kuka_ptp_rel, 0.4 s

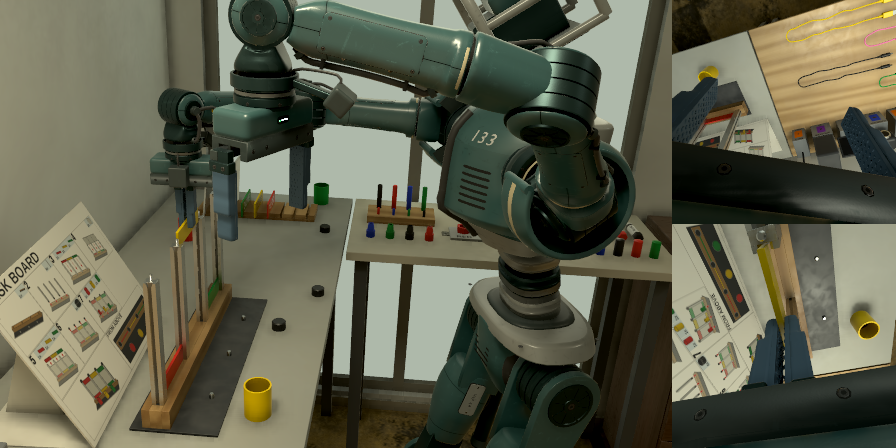R joints 93 20 -84 59 -91 98 144, 591 -146 287, 0 0 -100, -96 27 0, 4. L joints 142 40 -133 67 -54 101 151, 496 354 489, 0 0 -100, 70 71 0, 110. Torso joints 484. Base. Camera 564 1068 763, -19 -91 -37, -98 19 3

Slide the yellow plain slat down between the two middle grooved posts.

R: PTP_REL {A1 -0.73, A2 0.12, A3 -0.24, A4 0.25, A5 -0.30, A6 -0.72, A7 0.57}
R: GRIP(19.7)
L: PTP_REL {A1 -0.03, A2 -0.04, A3 0.01, A4 -0.06, A5 0.01, A6 0.01, A7 -0.02}
